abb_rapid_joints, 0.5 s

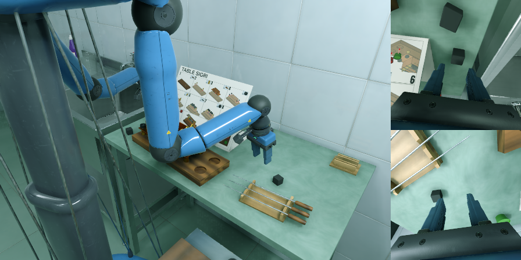R joints 47 -6 115 3 -96 -10, 334 -474 100, 19 -13 -97, 60 80 1, 45. L joints -7 25 66 8 -70 -20, 661 113 68, 36 -17 -92, 44 90 1, 45. Torso joints 830. Base. Camera -523 -521 704, 81 29 -51, 34 -94 0
T_ROB_R: MoveAbsJ [47.2,-6.1,115.0,2.8,-95.7,-9.9], vmax, fine, tool0;
T_ROB_R: g_MoveTo 44.6;
T_ROB_L: MoveAbsJ [-7.3,25.2,66.4,7.6,-69.6,-20.3], vmax, fine, tool0;
T_ROB_L: g_MoveTo 45.1;
Set_torso [830.1];
Set_base [0.0,0.0,0.0];

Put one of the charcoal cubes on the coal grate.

T_ROB_R: MoveAbsJ [54.8,1.3,101.3,3.0,-91.5,-15.9], vmax, fine, tool0;
T_ROB_L: MoveAbsJ [-7.3,25.1,66.5,7.6,-69.6,-20.4], vmax, fine, tool0;
Set_base [-0.2,0.0,0.0];
